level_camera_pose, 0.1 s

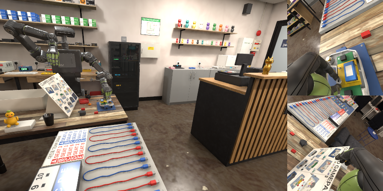R -710 137 1132, 0 100 0, 41 0 -91, 96, tips 15 -12 123, 21 106 124, 4 106 125, -13 107 122, -28 104 102. L -328 439 1153, -1 100 1, -64 -1 77, 0, tips 13 -37 123, 16 -59 125, 6 -43 64, -10 -42 57, -22 -41 52. Base. Camera 1244, 1 32 95, 100 -4 0
R323534533500600500541500409096t500500500i500500500m500500500r500500500l500500500 L418610538499600501436499577000t500500500i500500500m500500500r500500500l500500500 B500500500

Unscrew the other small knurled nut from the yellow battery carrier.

R322534533500600500541500409096 L418610538500600501435500576000t500501500i500498500m500500502r500501501l500500501
